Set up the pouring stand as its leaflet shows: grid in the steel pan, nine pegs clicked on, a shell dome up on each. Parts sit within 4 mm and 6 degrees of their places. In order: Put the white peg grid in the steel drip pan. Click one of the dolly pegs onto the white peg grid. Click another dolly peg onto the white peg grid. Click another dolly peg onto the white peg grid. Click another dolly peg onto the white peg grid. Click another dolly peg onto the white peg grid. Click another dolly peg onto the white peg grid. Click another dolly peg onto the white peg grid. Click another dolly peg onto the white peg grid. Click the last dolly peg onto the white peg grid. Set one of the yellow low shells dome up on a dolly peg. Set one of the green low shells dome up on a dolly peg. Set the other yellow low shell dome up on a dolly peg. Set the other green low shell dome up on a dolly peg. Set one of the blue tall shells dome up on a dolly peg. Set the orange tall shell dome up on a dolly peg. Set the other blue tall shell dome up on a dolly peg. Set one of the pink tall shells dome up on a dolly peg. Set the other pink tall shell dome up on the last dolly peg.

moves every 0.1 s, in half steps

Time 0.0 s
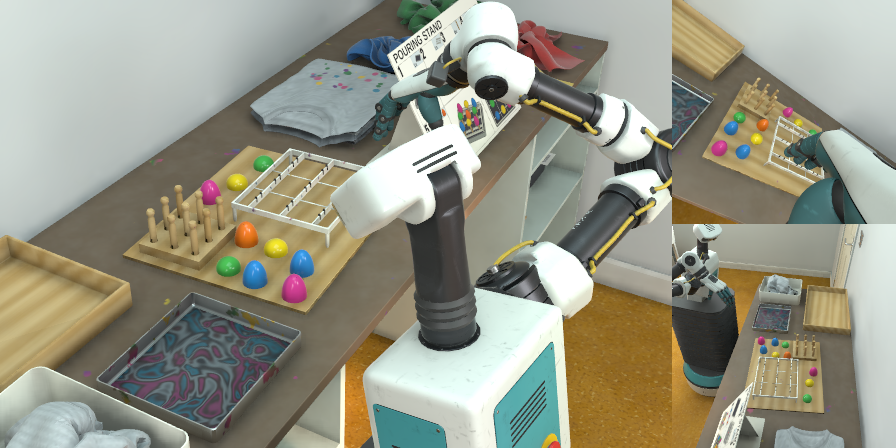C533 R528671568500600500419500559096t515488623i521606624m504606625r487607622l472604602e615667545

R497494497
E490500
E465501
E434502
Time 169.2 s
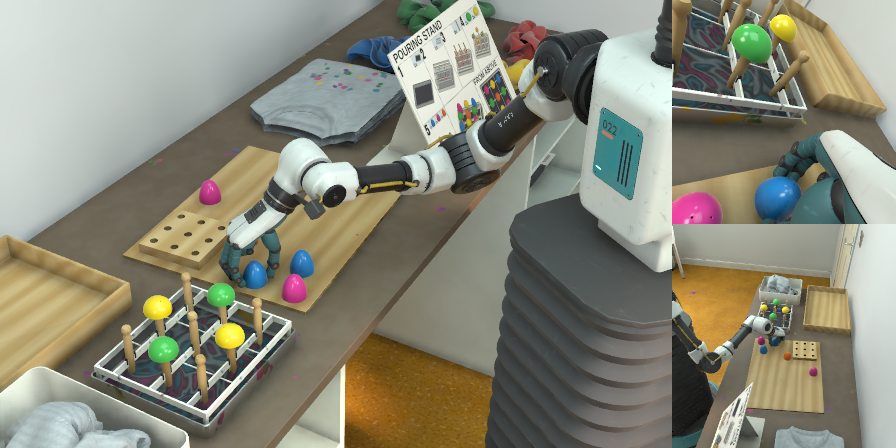C533 R464747585500600500407500463038t515518625i524571626m506570625r490540566l478539559e559711623

Rt500504500i500499500m500499500
Rt501509498i499497499m500499499r500500498l501500499
Rt501514498i499494499m500497499r500500497l501500497
Rm500496498
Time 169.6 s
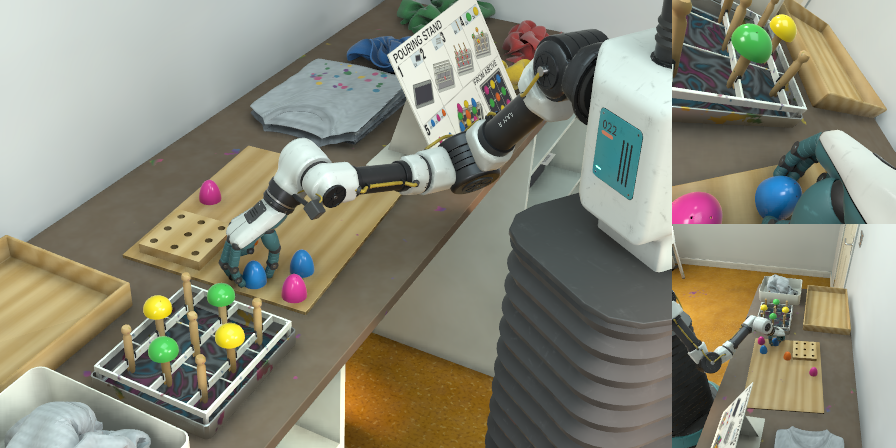C533 R463747585500600500407500463035t515520624i524571625m507570625r490540564l479539557e559711623

R502488500i499493499m500494498r500500497l501500497
R502466500m499493498r500500497
R497440495l501501498
R489422486500498502500t500511498m500495499r500500497l500500498
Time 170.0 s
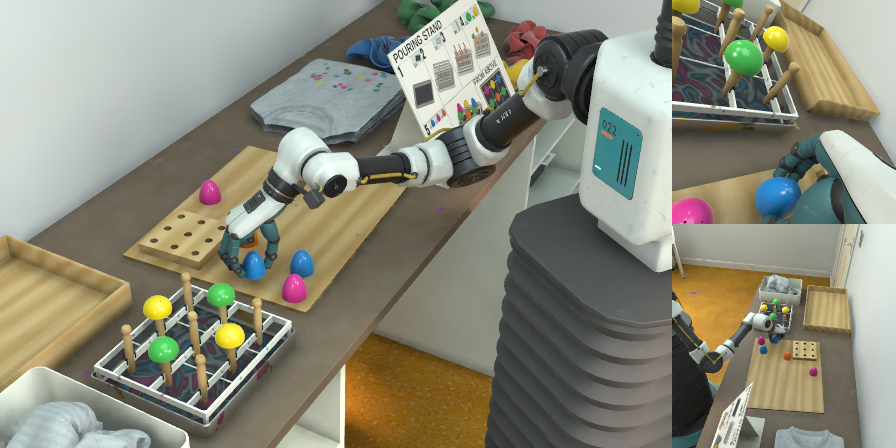C533 R463740584500600500407500463033t515521624i523569625m506568625r490540561l479540555e558709625

R475412471499494504500
R460410452499490506500r500501497l500500498
R452414433497488507500
R452422417499488506500
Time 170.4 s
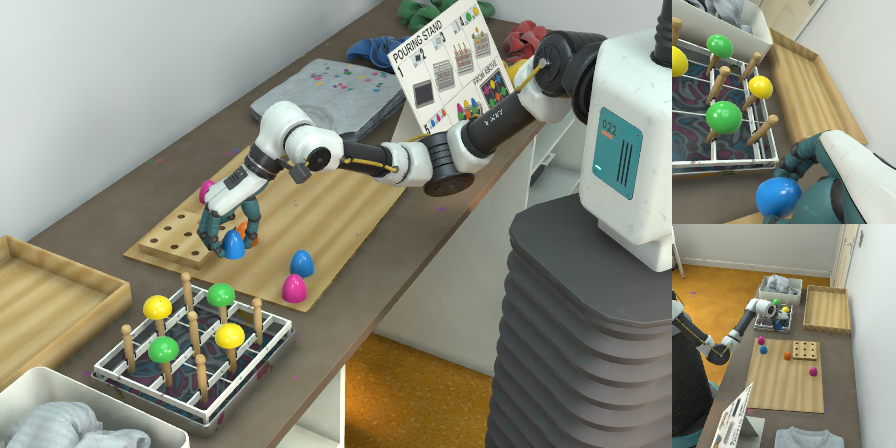C533 R455724575496600499410496457032t515522624i523569625m507569625r490541558l479540552e548708616

R458432405501488504500i500495499r499501498l500501499
R472442394502490500500
R484452387502494498500
R495464380501496496500r500502499l500501499
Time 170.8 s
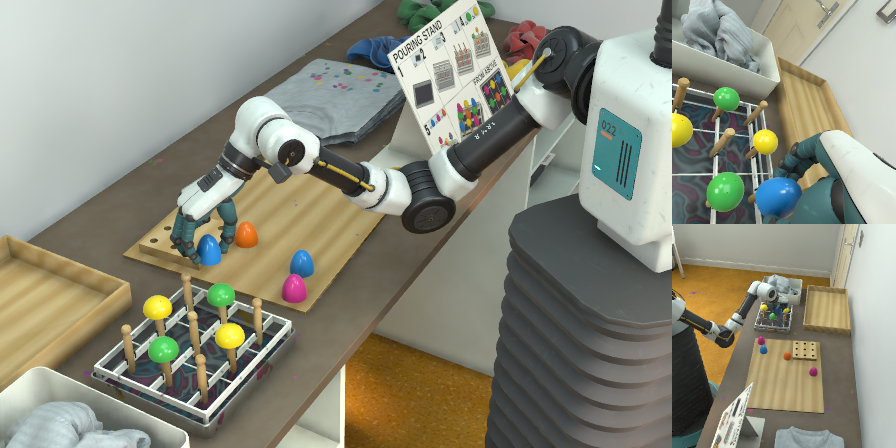C533 R449714554497600499412497452032t515522624i524569625m507569625r490542556l478541551e537708589

R501476379501498494500
R505488378501498494500
R507498377501496496500
R509508377502494498500
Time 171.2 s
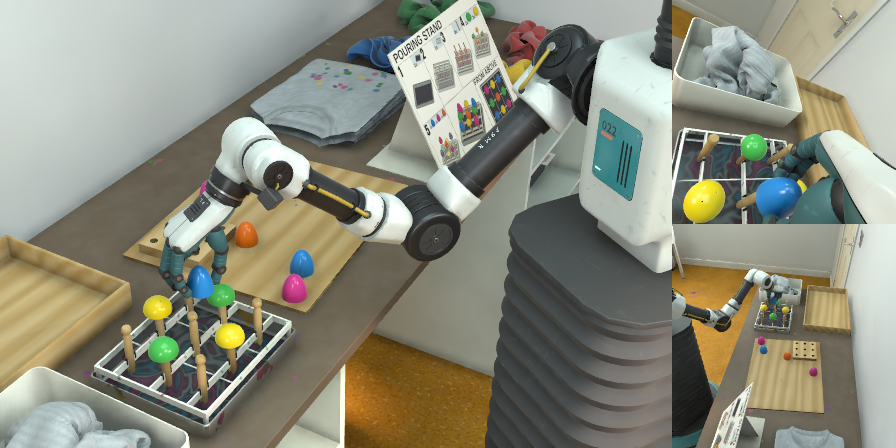C533 R449713530501600500413501450032t515522624i524569625m507569625r490543556l478542551e535704563

R512516380502492500500
R515524384500490502500
R517536402500492502500
R513552433500494502500
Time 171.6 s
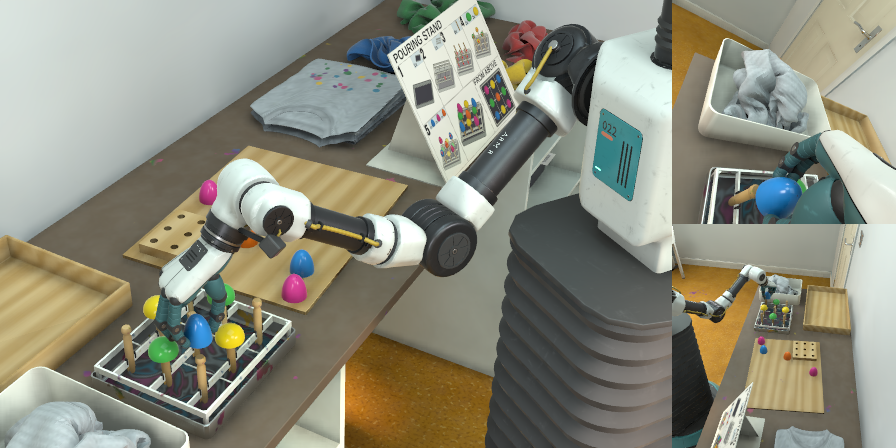C533 R451719509501600501416501445032t515522624i524569625m507569625r490543556l478542551e539700547

R509560467
R506560488
R503546497
R502524500
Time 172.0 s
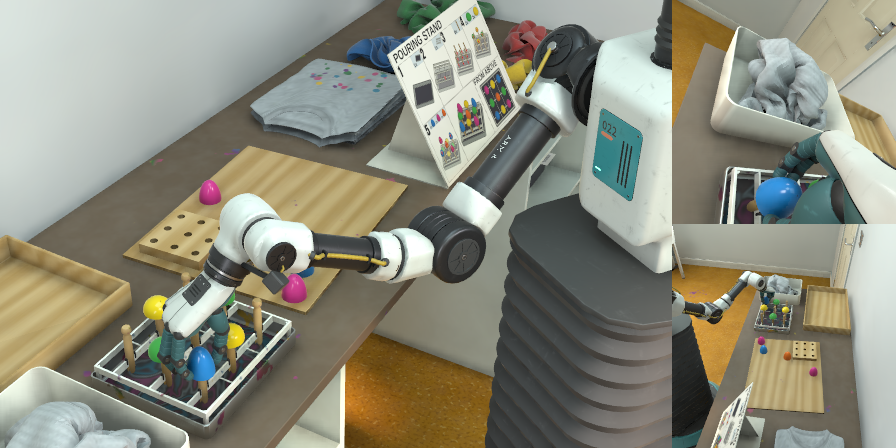C533 R451730507501600501417501444032t515522624i524569625m507569625r490543556l478542551e542702546

hold
hold
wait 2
R502500500
R502504500
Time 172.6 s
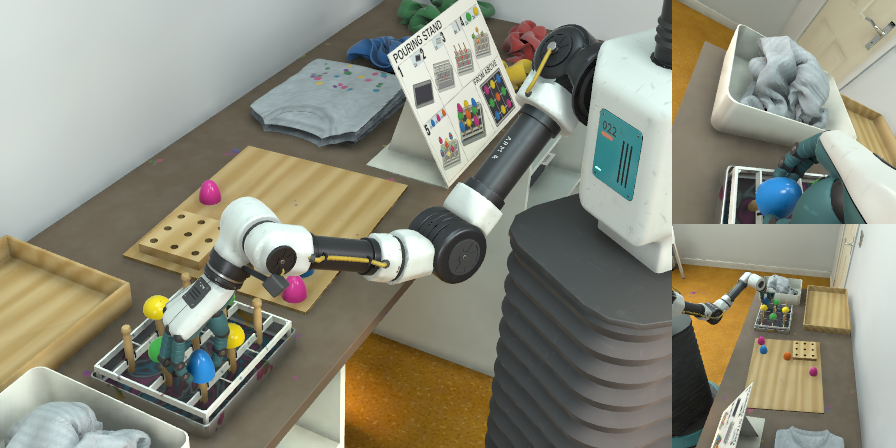C533 R451731507501600501417501444032t515522624i524569625m507569625r490543556l478542551e542703547

R502506500
R502504500
hold
R504500499
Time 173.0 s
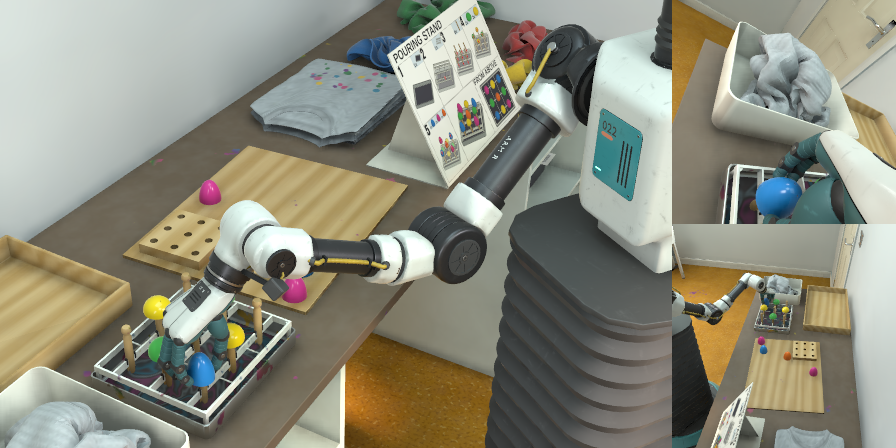C533 R451732507500600501417501444032t515522624i524569625m507569625r490543556l478542551e542703547

hold
hold
hold
Rt501505499i500498499m500497499
Rt501500500i500499500m500499500
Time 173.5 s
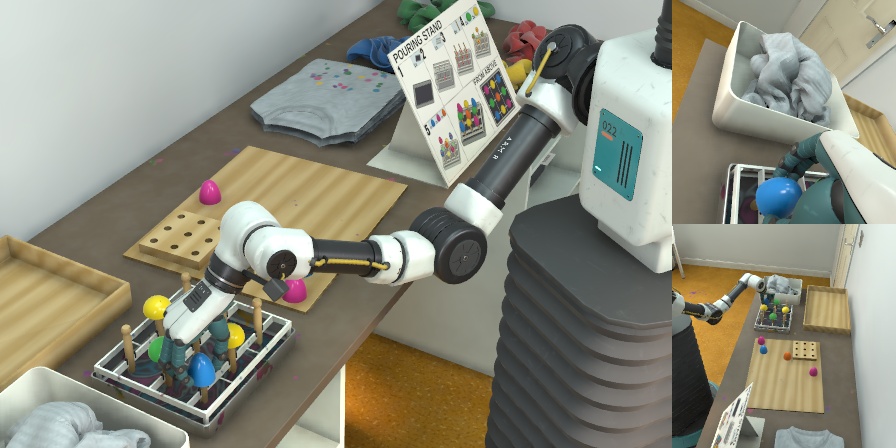C533 R451732507500600501417501444033t515521624i524569625m507569625r490543556l478542551e543703547

Rt500498500i500502500m500502500
Rt500496500i500504500m500505500
Rt500491500i500512500m500512500r500499502l500499501
Ri500510500m500510500r500496504l501498505
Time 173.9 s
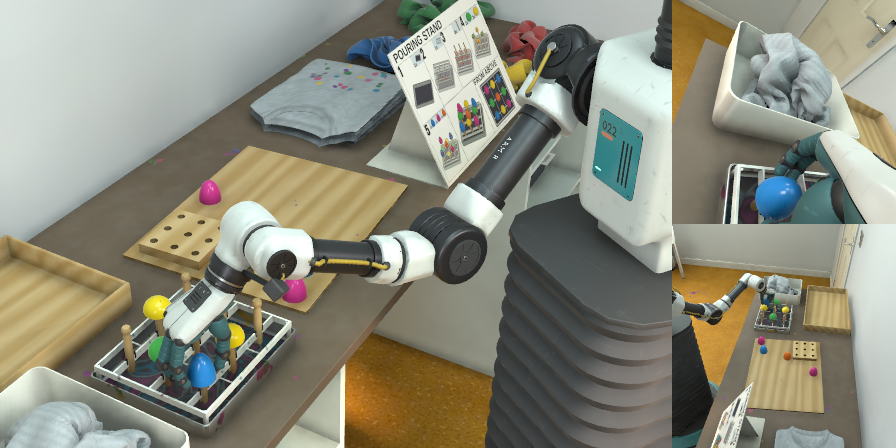C533 R451732507501600501417501444048t515515624i524577625m507577625r490542557l478541551e543703547

Rt500496500r500499505l500499504
Ri500501500r500499503l501498504
R502484500t500501500r500501504l500499504
R502462500l501499504
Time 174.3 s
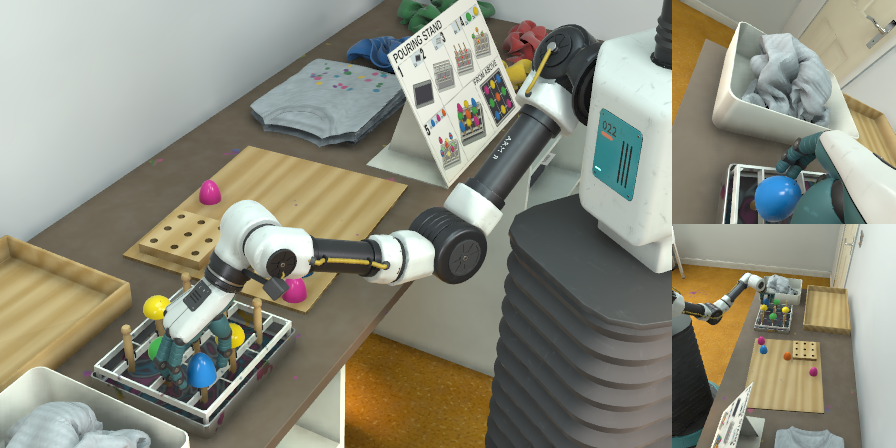C533 R451731507501600501417501444053t515513624i524580625m507581625r490541562l478539557e543703547

R502442498r500501503l500501503
R502434500r500500502l500500502
R499436513498498498500l500500501
R494436538497496497500r500499501
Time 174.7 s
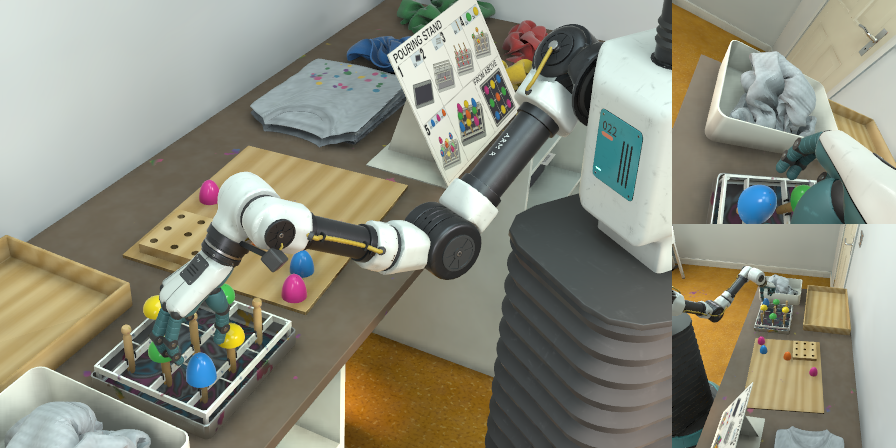C533 R451719508501600500417500444053t515513624i524580625m507581625r490541565l478539560e540700546

R489446568496492493500r500499501
R487460595496486491500
R487474612494482491500
R492484619496480491500
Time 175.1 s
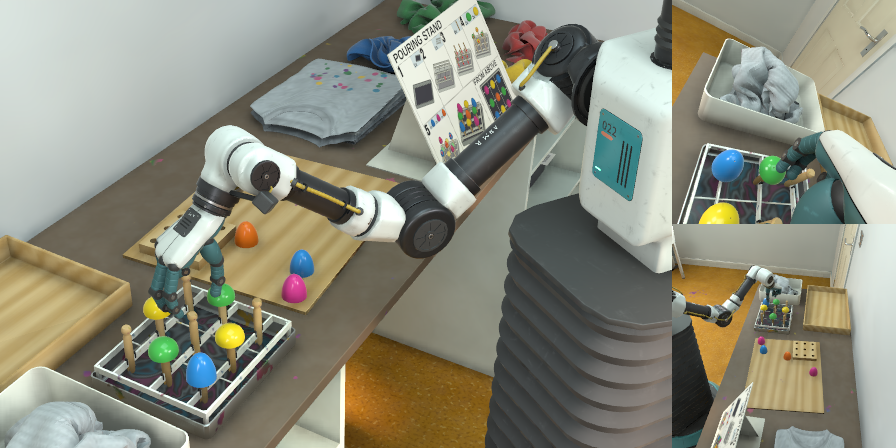C533 R449713527506600497423503436053t515513624i524580625m507581625r490540566l478539560e532700560

R499490619496480493500
R502494618497480495500
R506500618498480498500
R507504619500480498500
